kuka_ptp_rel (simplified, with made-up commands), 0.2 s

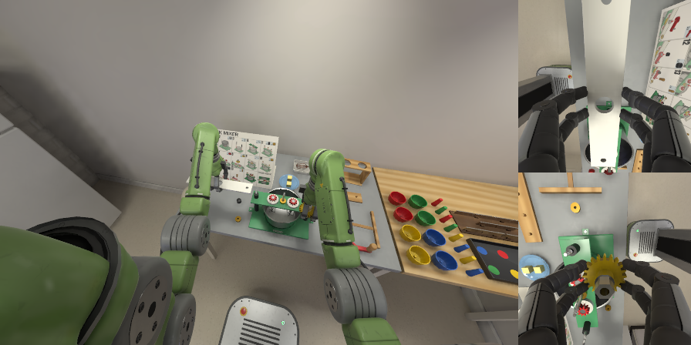R joints -15 -16 84 49 112 157 -53, 480 -95 220, 0 -1 -100, -100 1 0, 48, tips 18 -31 146, 18 33 146, -18 32 146, -18 -33 146. L joints 12 -6 82 37 61 -149 -130, 521 289 226, 0 0 -100, 100 1 0, 44, tips 19 29 146, 18 -30 146, -18 -30 146, -18 30 146. Torso joints 817. Base. Camera 109 18 821, 64 14 -75, 22 -98 0

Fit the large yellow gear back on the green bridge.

R: PTP_REL {A1 -4.65, A2 12.30, A3 -5.66, A4 -6.35, A5 -0.83, A6 0.92, A7 3.82}
R: GRIP(33.7)
L: PTP_REL {A1 0.00, A2 -0.07, A3 0.06, A4 0.02, A5 0.01, A6 -0.02, A7 0.02}
L: GRIP(28.7)
